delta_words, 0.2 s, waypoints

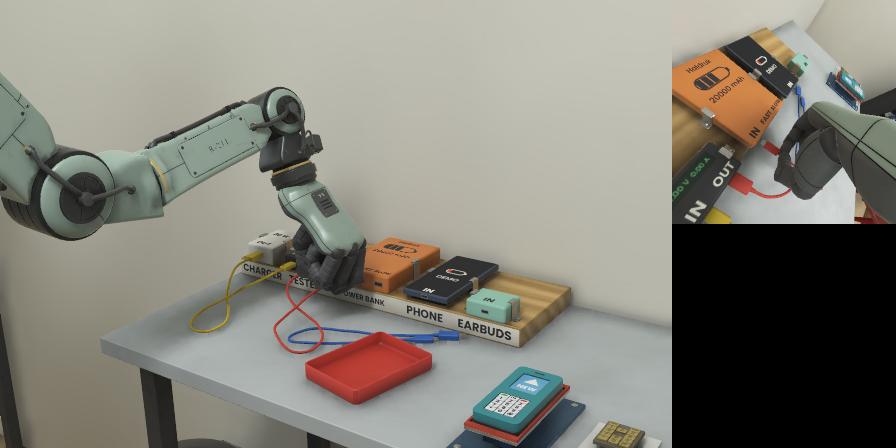R -36 503 1191, -21 97 14, 79 25 -56, 0, tips 22 47 129, 25 62 131, 8 54 76, -13 51 67. Base. Camera 543, -1 32 95, 100 3 0

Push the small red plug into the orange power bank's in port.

R left 1 up 1 away 1 tipaway 5 cw 1 tipleft 7 open 1t503519488i504483488m500500500r500500500 B500500500
